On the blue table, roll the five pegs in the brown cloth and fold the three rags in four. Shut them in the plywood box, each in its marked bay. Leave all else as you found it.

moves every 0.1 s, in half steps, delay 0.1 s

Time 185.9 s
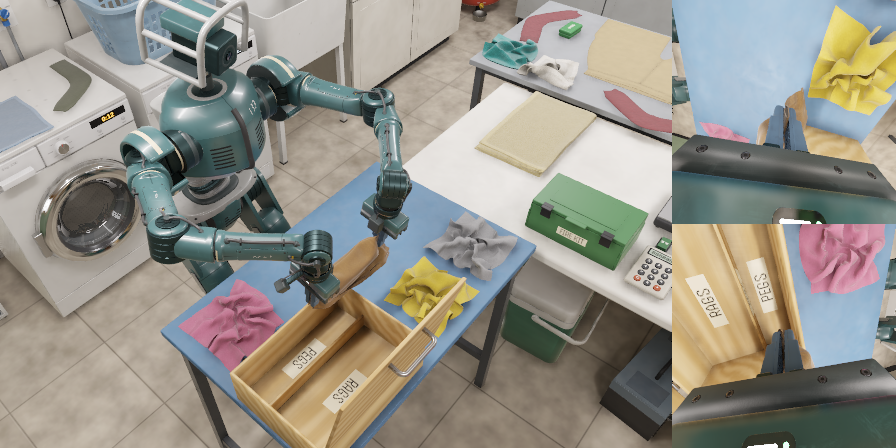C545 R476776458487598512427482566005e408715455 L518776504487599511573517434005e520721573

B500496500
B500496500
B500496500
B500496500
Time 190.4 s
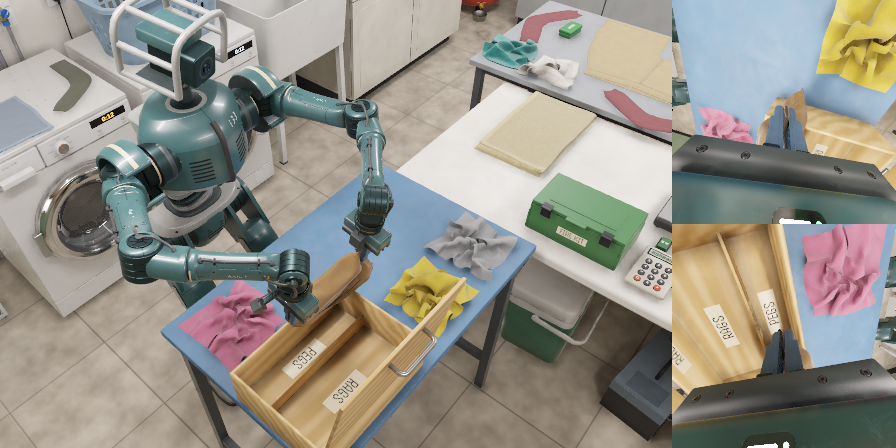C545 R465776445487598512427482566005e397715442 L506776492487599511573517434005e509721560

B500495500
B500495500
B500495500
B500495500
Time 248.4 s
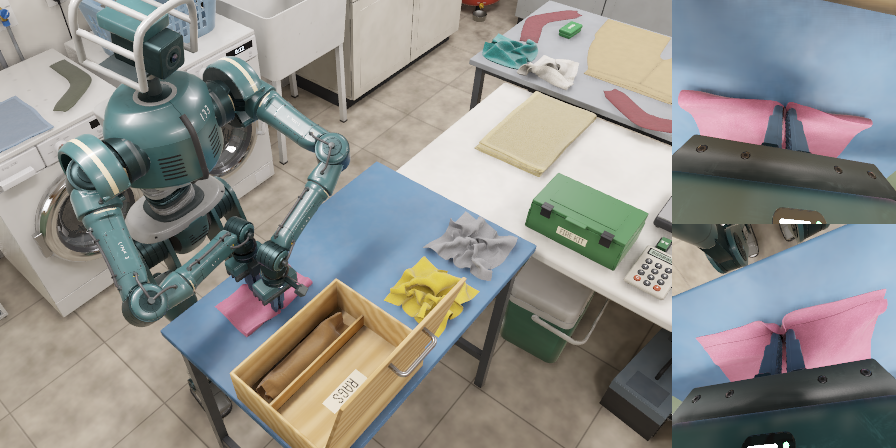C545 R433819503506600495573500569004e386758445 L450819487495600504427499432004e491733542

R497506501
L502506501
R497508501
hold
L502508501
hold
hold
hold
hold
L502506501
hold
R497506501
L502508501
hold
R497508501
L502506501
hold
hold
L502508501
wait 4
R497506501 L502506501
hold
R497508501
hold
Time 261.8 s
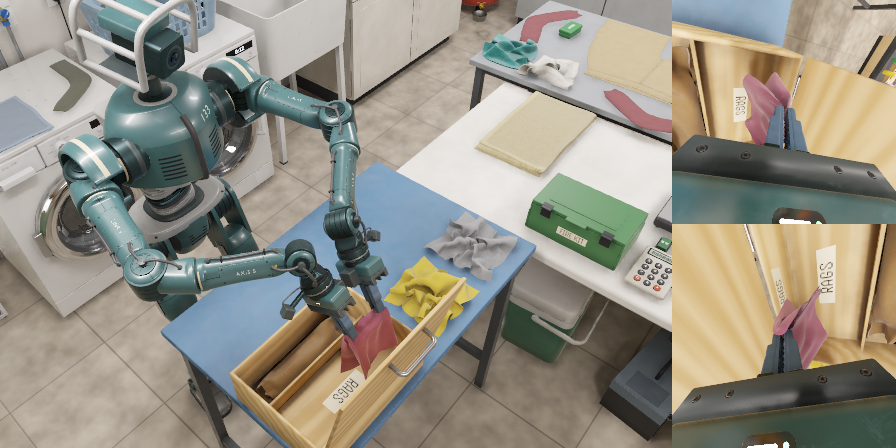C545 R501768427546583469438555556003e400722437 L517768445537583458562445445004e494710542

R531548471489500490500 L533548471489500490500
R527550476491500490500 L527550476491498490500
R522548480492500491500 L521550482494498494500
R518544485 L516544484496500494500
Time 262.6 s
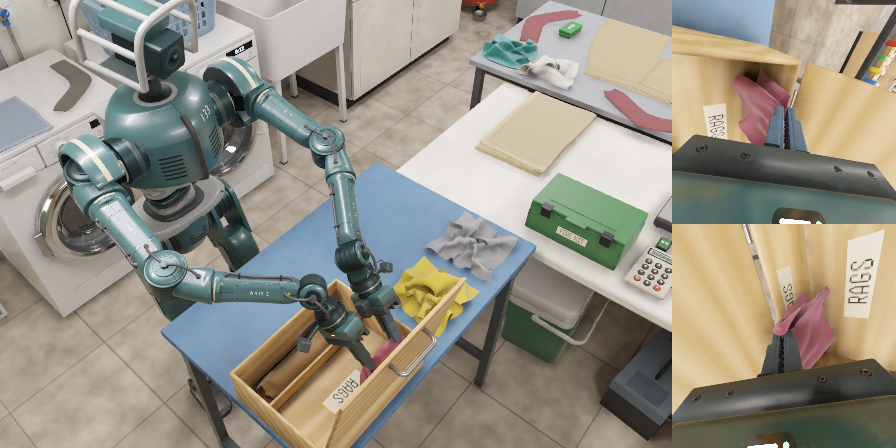C545 R509785419553576462443565551003e406731444 L525785437544575451556434450004e488723535

hold
R500498500 L500500500
hold
hold
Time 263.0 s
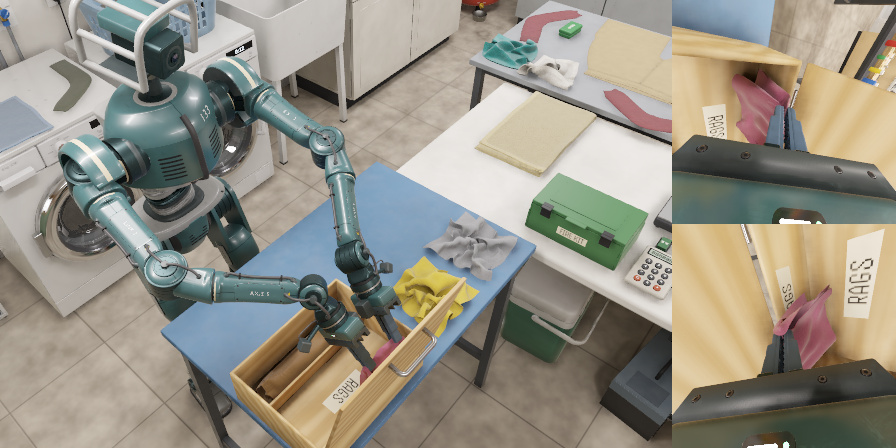C545 R509785419553576462443565551003e406731444 L525785437544575451556434450004e488723535

hold
hold
R503500497497500497500 L503500497499500497500
R506502494494500494500 L506502494495500496500
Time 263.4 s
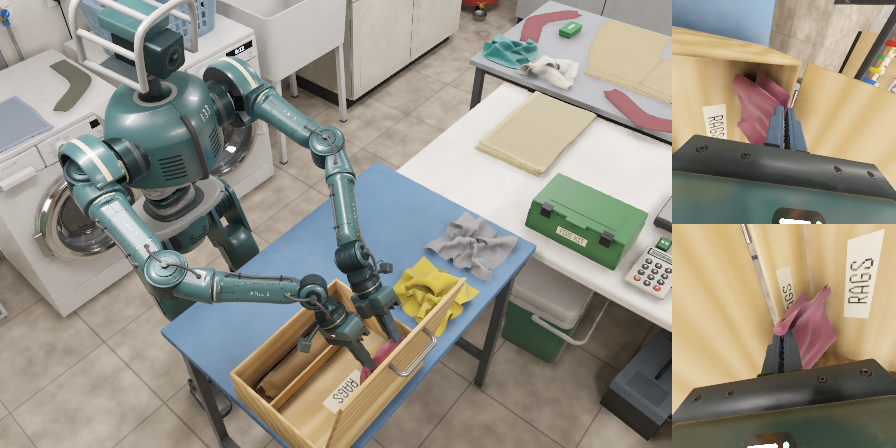C545 R509785419553576462443565551003e406731444 L525785437544575451556434450004e488723535

R510504489492500491500 L510504491492500493500
R511504487491500490500 L512506489492500491500
R511504491492500491500 L510506491492500491500
R508508494494500494500 L506508494
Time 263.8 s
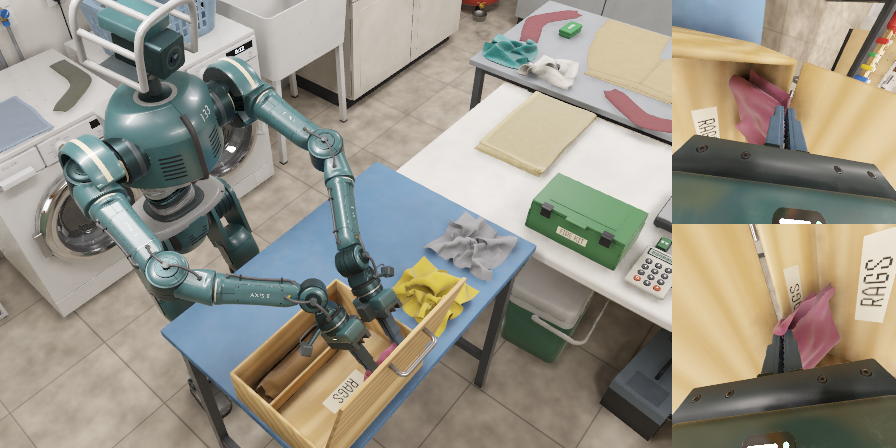C545 R511785417558570458447571547003e406733444 L527785435548570448553429453004e487724534

R503510497 L503510497
R500510500500500500500 L500510500
R494508504 L495508502e501496498
R491508508501500503500 L491508508502500501500
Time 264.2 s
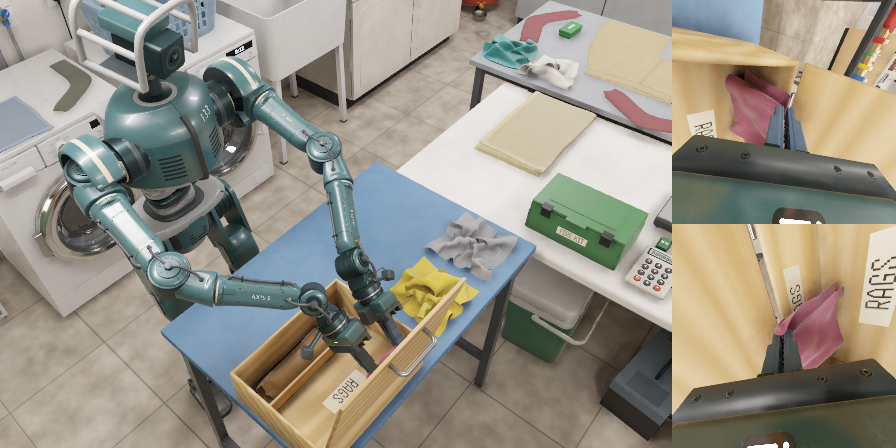C545 R512787417559569457449573546003e406734445 L528787434549569447552428454004e486726534

R485508512501500503500 L487504513501500503500
R482506515503500503500 L483506518503500503500
R482504517 L483504518
R482504515501500503500 L480504514501500503500
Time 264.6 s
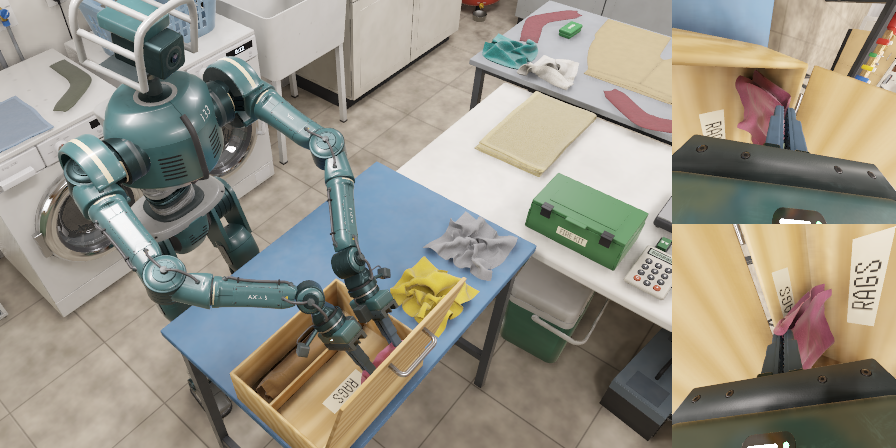C545 R509788419557570458447571547003e404735444 L525789437548571448553429453004e488725535

R482508517503500503500 L482506517502500505500
R479512518505500504500 L481510519504500506500
R478516520506500506500 L479514518506500506500
R479518518506500508500 L479518518506500506500
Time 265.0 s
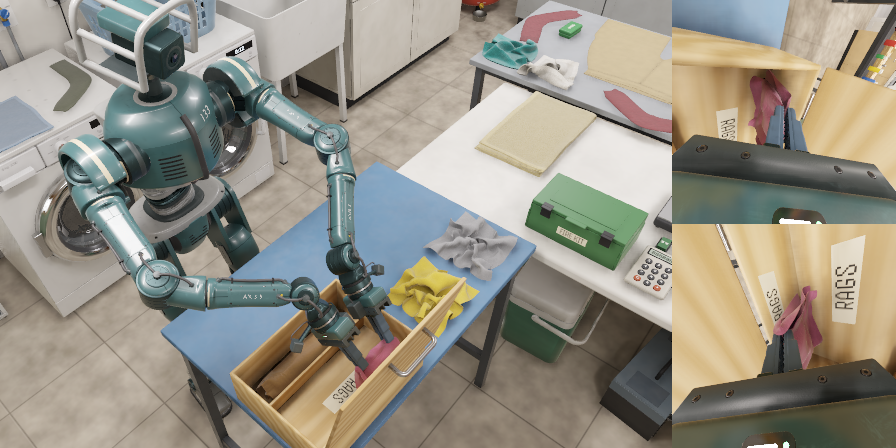C545 R505790423556573460446568549003e401735441 L521790441546573450555432451004e491724538

R481520519506500508500e493498496 L477520518506500506500
R481522519508500507500 L481522519508500509500
R482524517508500509500 L481526519509500510500
R482528517509500510500 L482528517509500510500
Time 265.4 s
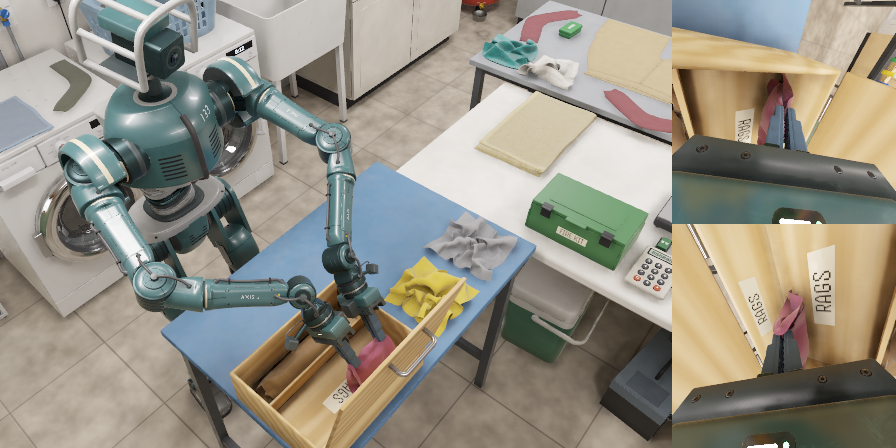C545 R500794427552578464442563552003e399736440 L516795445542578453559438448004e492724540

R483528518509500510500 L482528517509500510500
R482526515509500510500 L484526516508500509500
R485520512508500509500 L487522513506500508500
R490516509504500506500 L489516509504500506500
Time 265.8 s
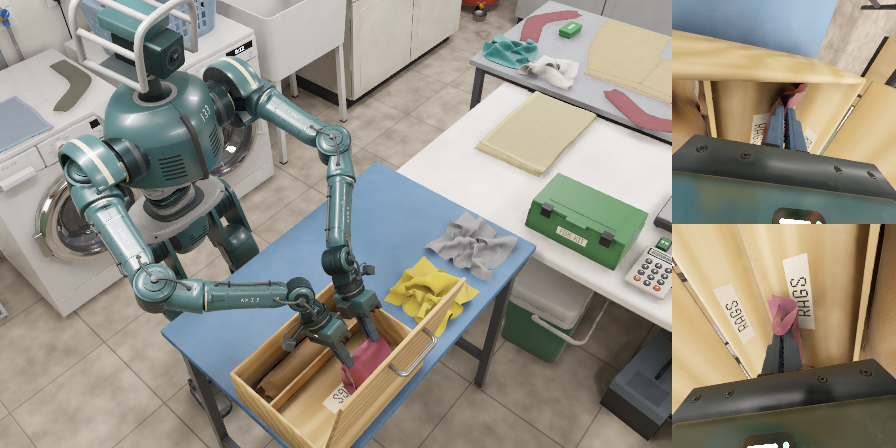C545 R497800430546583469438555556003e399738440 L513800448536583458562445444004e492726541

R496508507 L494508504
hold
hold
hold
R498502499502500501500 L497502501502500501500
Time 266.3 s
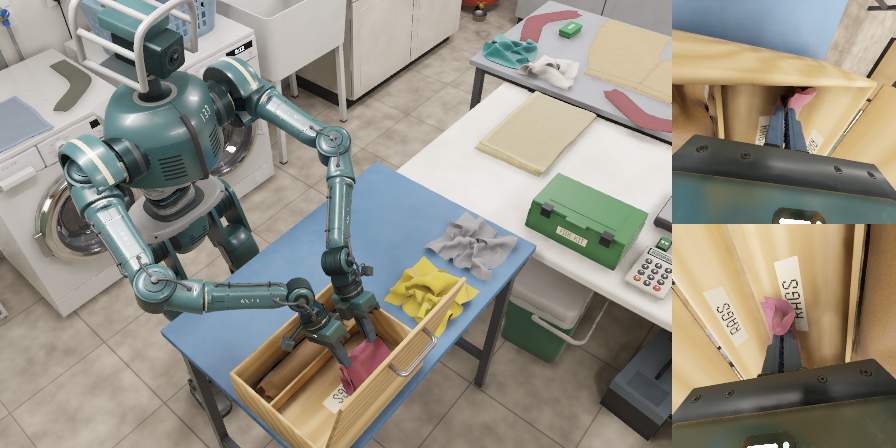C545 R496802431544584470437554556003e399738441 L512802449535585459563447444004e491727541

R495506502501500503500 L496506505
R494510504503500503500 L494508506501500503500
R494510506503500503500 L496510507503500503500
R494510506503500503500 L494510504503500503500
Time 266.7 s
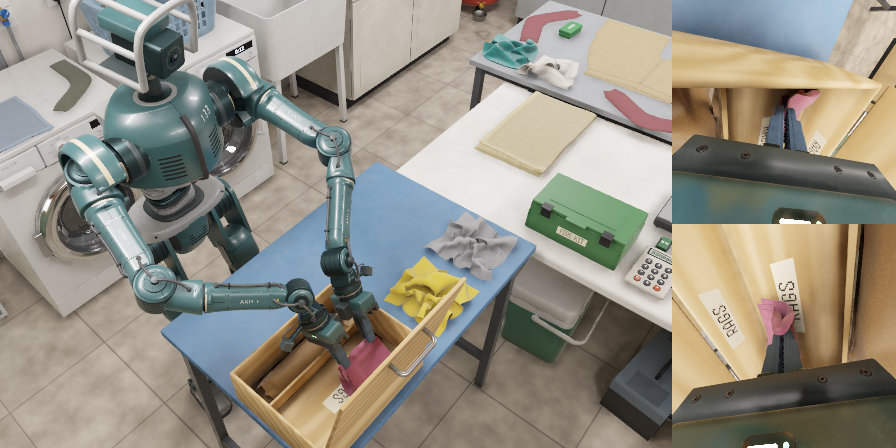C545 R495803432543585471436552557003e398739441 L511803450534585460564448443004e491728541

R494510506503500503500 L492510504503500503500e498496499
R494510506503500503500 L494508506
R494510506503500503500 L494508506501500503500
R494510506503500503500 L494510506503500503500
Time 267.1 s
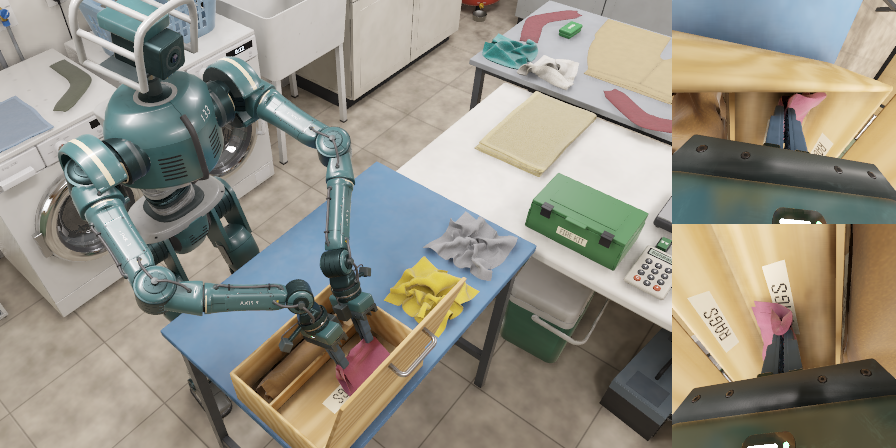C545 R494805433542587473435549558003e398739441 L509805451532587462565450442004e491728541

R494510504503500503500 L494510506503500503500
R494510504503498503500 L494510504503500503500
R494510506503498503500 L494510506503500503500
R494510506503500503500 L494510504
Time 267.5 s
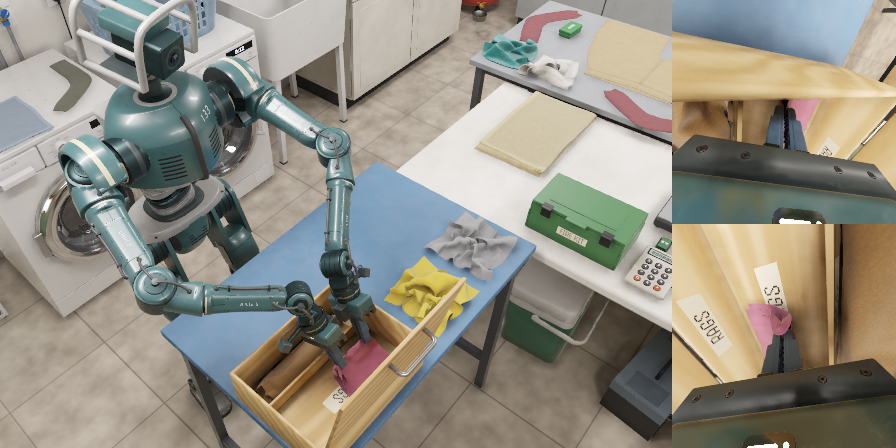C545 R492807434540588475434547559003e398740441 L508807452530588464566453441004e491729541

R494510504 L494510504503500503500
R494510504503500503500 L496510505
R494510504502500505500 L494510504503500503500
R494510504 L496512507503500503500
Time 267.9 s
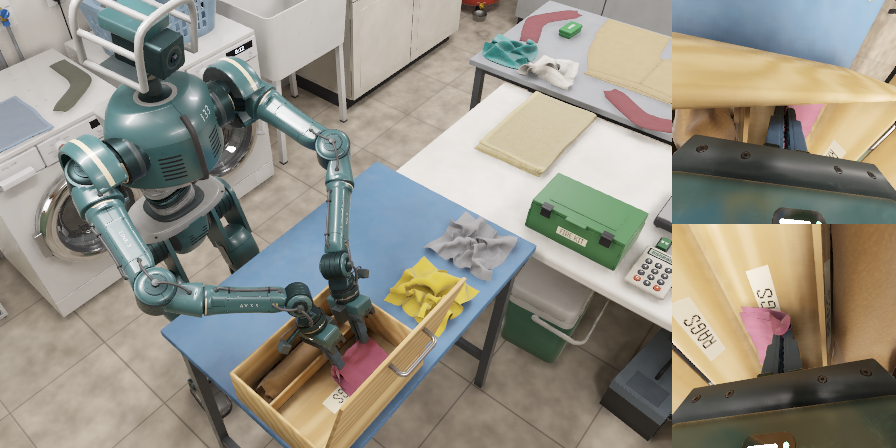C545 R491809435538589476433544560003e398741441 L507809453529589465567456440004e491730541

R496512507503500503500 L496510505
R496510505 L496508505501500503500
hold
hold
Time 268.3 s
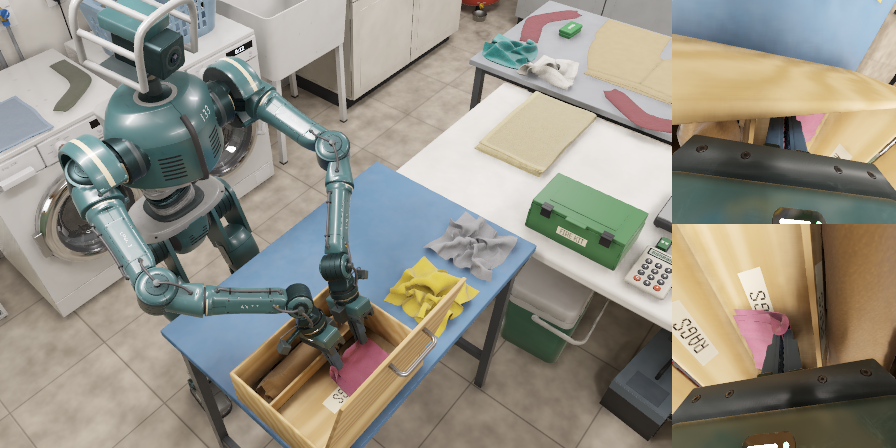C545 R490811436536590478432542560003e398742442 L506811454527590467568458440004e491731541

hold
R498500499500500500510
R498500499500500500503
R500500500500500500506 L500500500500500500505
hold
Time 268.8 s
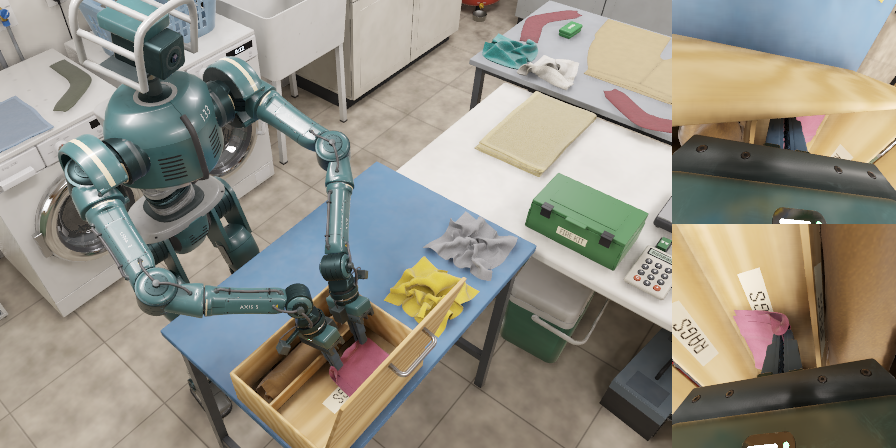C545 R490811436536590477432542560003e398742442 L506811454527590467568458440004e491731541

R499500502499500502509 L501500498500500500509
hold
R500498500500500500504 L500498500500500500504
R500496500 L499496502
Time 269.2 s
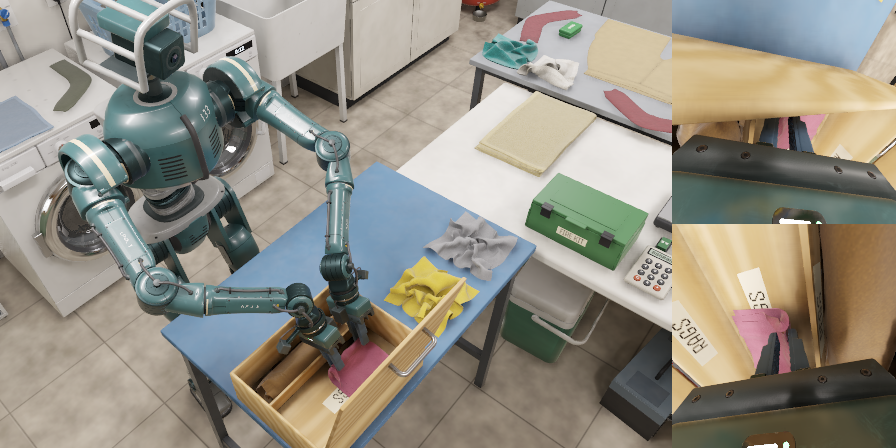C545 R490811436536591477432542560018e398742442 L506811454527590467568458440018e490731541

R497490501 L499490502
R494484504 L496484505502500501500
R492478506 L494478506
R492476506501500503500 L493478508
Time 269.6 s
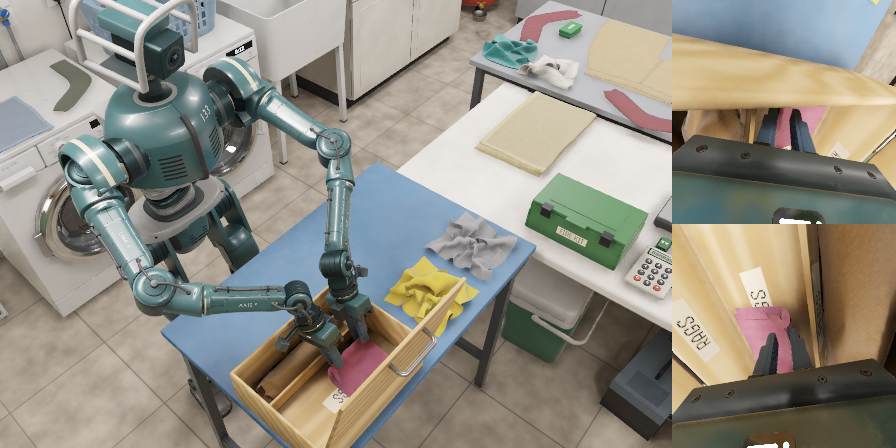C545 R489809437536591477432542560018e397741441 L506808455526591467568458439018e491730541

R492474506501500503503 L494476506500500500503
R492474506 L495474509501500503500
R490470505501500503500e494478487 L493468508503500503503
R486458504504500506500 L494458513505500504500
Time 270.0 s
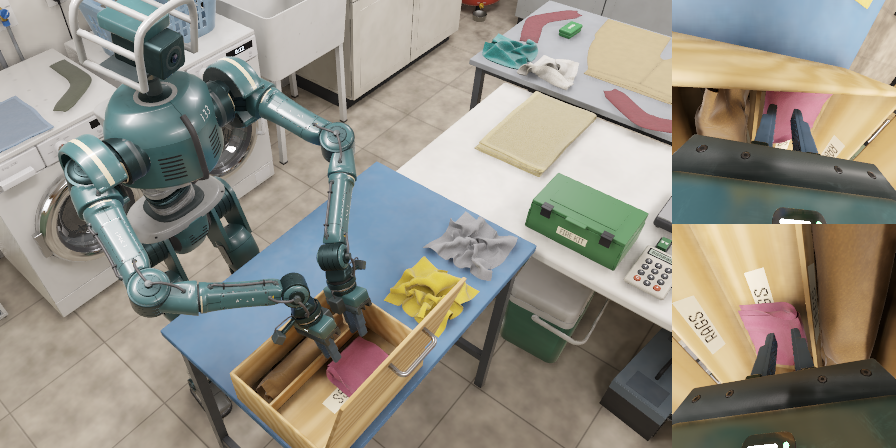C545 R487803438535591478432541561021e396739439 L504803456525591468568460439023e494726543

R485448506508500509504 L495446515508500507503
R484442505508500509500 L494442517509500510500e511460506
R484438505508500509503 L493438514509500510500
R482436504507500511500 L494438517510498508500
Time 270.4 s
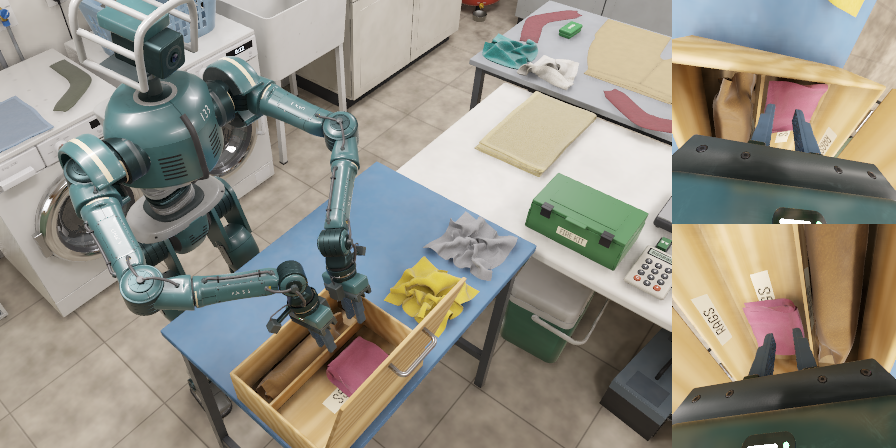C545 R484792439530594482430534562028e395733436 L503792459521594473570466437026e496720546

R484444505507500511500 L494442517508500507504
R486450504506500508500 L495450515506500506500
R489466502504500506500 L497466509505500504500
R496482501 L499482504
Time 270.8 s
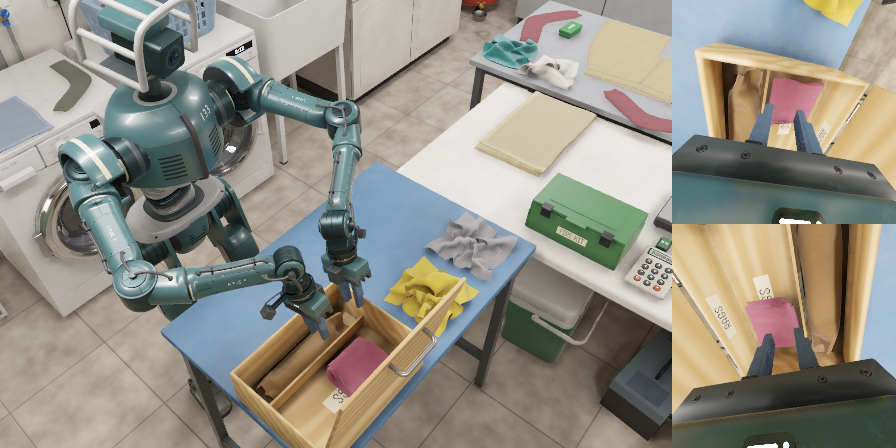C545 R481781439524596486428527564028e394727434 L502781462517596478572473436030e498713548

R498496499501500503503 L500496500502500501500
hold
hold
hold
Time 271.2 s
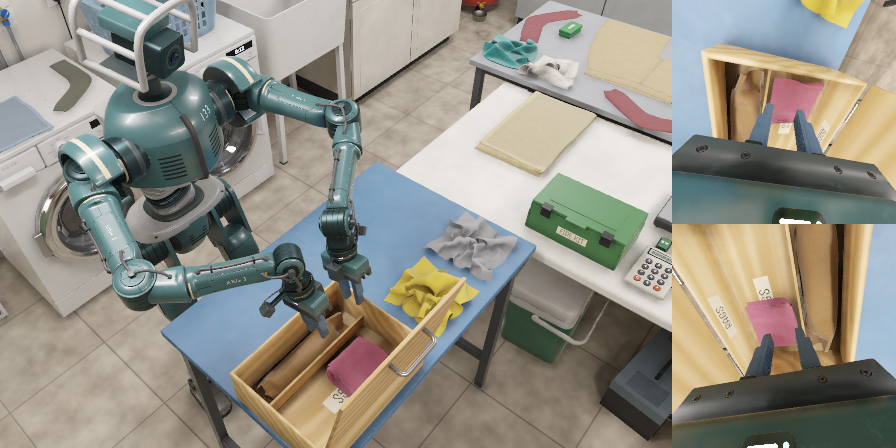C545 R481779439522597487427525564031e394726434 L502780463516596479572474435030e498712548

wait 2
B500503500
B500507500
B500512499
L501500503 B500516499
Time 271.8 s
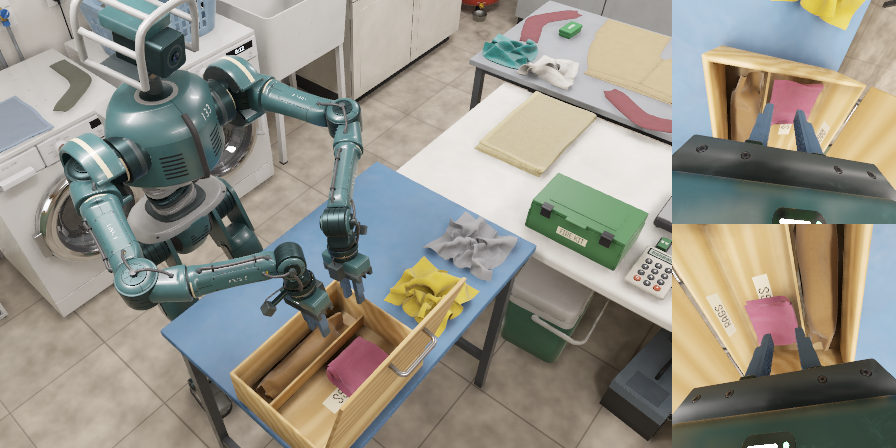C545 R482780441522597487427526564031e395726435 L503780464516596479572474435030e498712549

B500520499
B500524500
B501527499
B501530499
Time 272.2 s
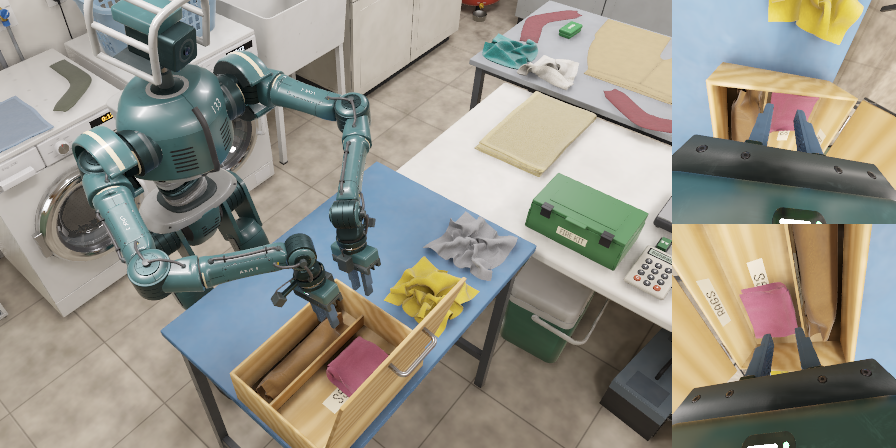C545 R487780447522597487428526564031e400726441 L508780470516596479572474435030e504712554

B500533499
B500535499
B500537498
B501538498
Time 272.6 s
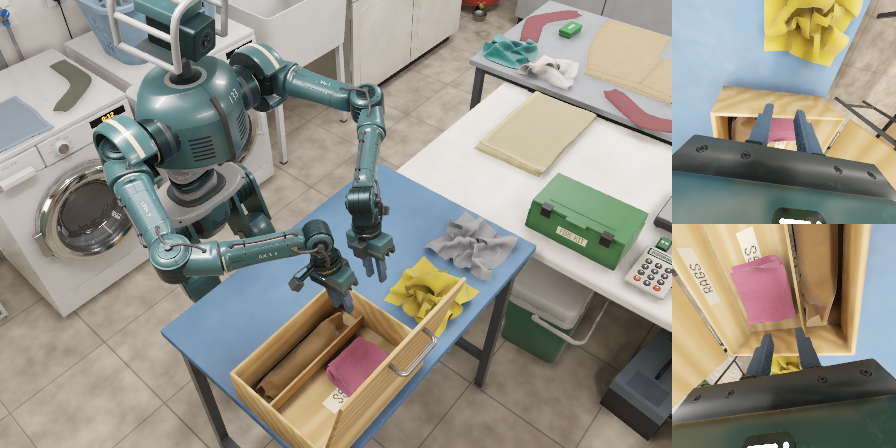C545 R496779457522597486428526564031e409726451 L517780480516596479571474435030e513712564

B500540498
B500540499
B500540499
B501539499
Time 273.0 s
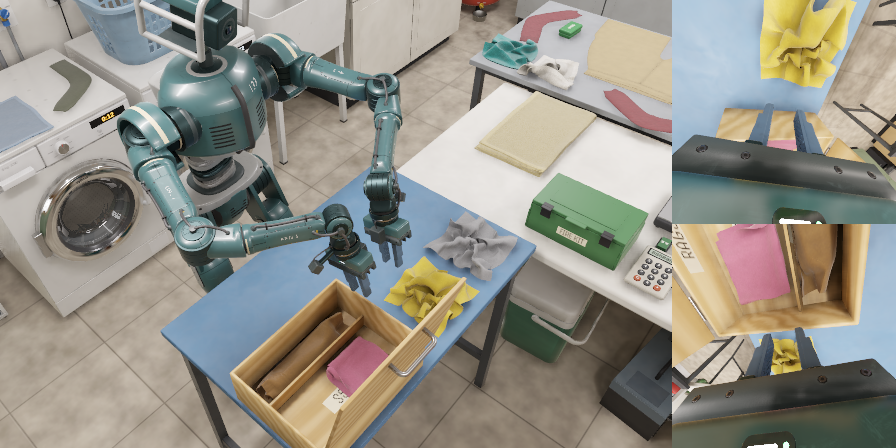C545 R507780469522597486428526565031e419726463 L528780492516596479571474435030e524712576

B501539498
B501537498
B500535499
B500533499
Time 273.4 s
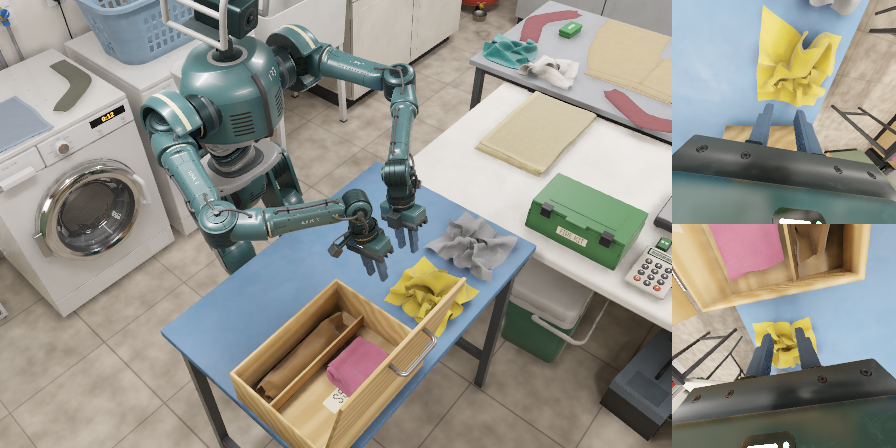C545 R517780480522597486428526565031e430726475 L538780503516596479571474434030e534712587

B500530499
B500526499
B500523499
B500520499
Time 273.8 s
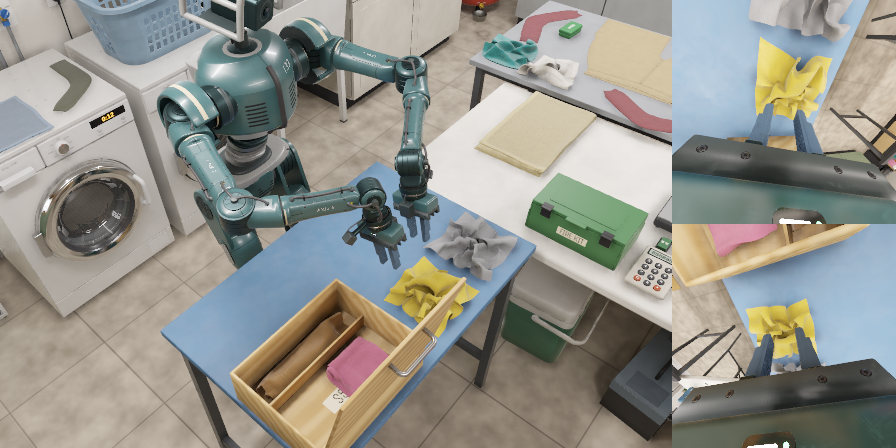C545 R525780489522597486429526565031e438726484 L546780512516596479571474434030e543712596

B501516499
B500512500
B500507500
hold
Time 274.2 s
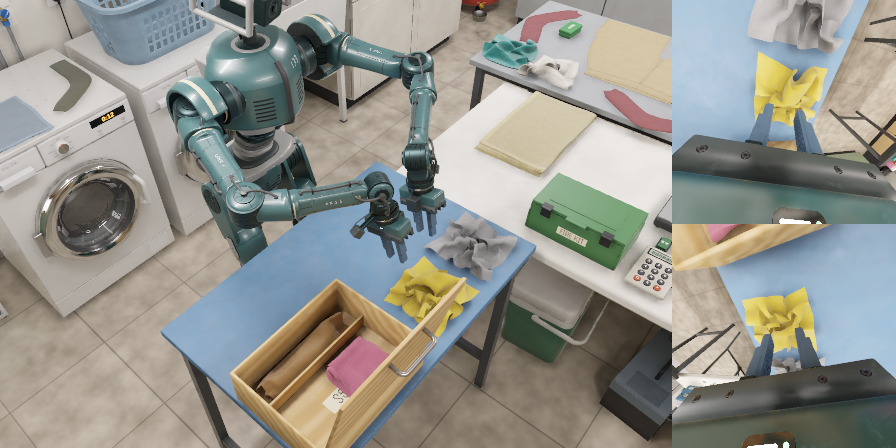C545 R529780493522597486429525565031e442726489 L550780516516596479571474434030e548712601

hold
hold
hold
hold
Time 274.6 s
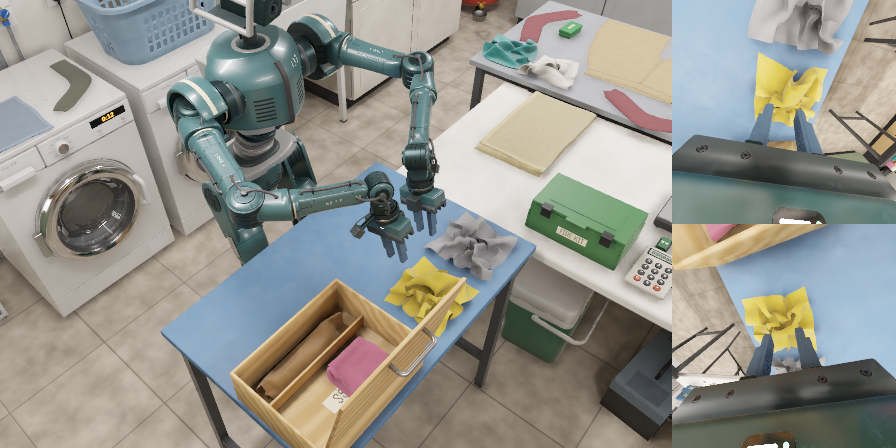C545 R529780493522597486429526565031e443726490 L550780516516596479571474434030e548712601

hold
R500510500e500510500 L500510500e500510500
R500526500e500526500 L500526500e500526500
R500544500e500542500 L500544500e500542500
